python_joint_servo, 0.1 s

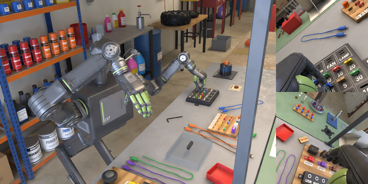R joints 136 38 -84 96 -81 101 -120, 419 -142 1185, 0 0 -100, 100 0 0, 96, tips 15 -12 123, 21 106 124, 4 106 125, -13 107 122, -28 104 102. L joints -34 52 87 109 74 -100 -9, 216 612 920, 5 1 -100, -96 -27 -5, 0, tips 15 -40 124, 17 -55 125, 7 -45 63, -10 -42 56, -22 -42 51. Torso joints 288. Base. Camera 1055 -758 1676, -64 63 -44, 72 69 -5
right.servo_j([2.377, 0.657, -1.466, 1.679, -1.420, 1.757, -2.098])
right.gripper.move(0.096)
right.move_thumb(0.015, -0.012, 0.123)
right.move_index(0.021, 0.106, 0.124)
right.move_middle(0.004, 0.106, 0.125)
right.move_ring(-0.013, 0.107, 0.122)
right.move_little(-0.028, 0.104, 0.102)
left.servo_j([-0.599, 0.904, 1.522, 1.909, 1.291, -1.744, -0.158])
left.gripper.move(0.000)
left.move_thumb(0.015, -0.040, 0.124)
left.move_index(0.017, -0.055, 0.125)
left.move_middle(0.007, -0.045, 0.063)
left.move_ring(-0.010, -0.042, 0.056)
left.move_little(-0.022, -0.042, 0.051)
torso.move(0.288)
base.move(0.000, 0.000, 0.000)

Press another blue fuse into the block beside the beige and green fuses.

left.servo_j([-0.599, 0.896, 1.514, 1.912, 1.284, -1.736, -0.158])
left.move_thumb(0.016, -0.049, 0.121)
left.move_index(0.018, -0.045, 0.122)
left.move_middle(0.007, -0.044, 0.063)
left.move_little(-0.021, -0.042, 0.051)
